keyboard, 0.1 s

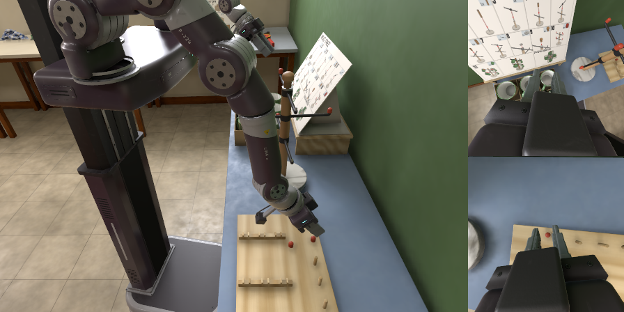R 189 615 527, 57 81 14, 24 0 -97, 26. L 115 334 1134, 63 71 -33, -46 -1 -89, 26. Base. Camera 686, -2 58 81, 100 4 0

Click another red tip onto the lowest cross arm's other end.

R> f3
